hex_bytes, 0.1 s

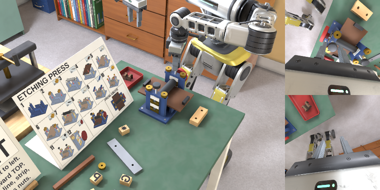R -34 719 1267, 0 100 0, -66 0 75, 48. L 137 761 1001, 0 100 0, -33 0 -94, 37. Base. Camera 1761, 0 68 73, 100 0 0

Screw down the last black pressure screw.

8008008008008008008F48067FE7FC809804524A9C800800800
